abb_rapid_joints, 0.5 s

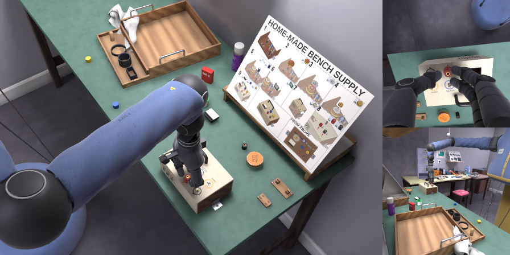R joints 99 55 -113 103 -74 1 34, 730 -407 113, -1 -1 -100, -23 97 0, 18, tips 0 -21 177, 15 19 178, -15 19 178. Torso joints 750. Base. Camera 608 -993 1159, 13 58 -80, 98 -22 0
MoveAbsJ [98.6,54.6,-112.5,103.1,-74.4,1.1,34.1], vmax, fine, tool0;
g_MoveTo 18.2;
Set_thumb [0.0,-21.3,176.8];
Set_index [15.2,19.3,178.4];
Set_middle [-15.2,19.4,178.2];
Set_torso [750.2];
Set_base [0.0,0.0,0.0];

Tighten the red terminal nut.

MoveAbsJ [101.4,53.5,-116.9,103.0,-71.8,2.3,-21.7], vmax, fine, tool0;
g_MoveTo 18.5;
Set_index [15.2,19.2,178.5];
Set_middle [-15.2,20.0,178.3];
Set_torso [751.3];
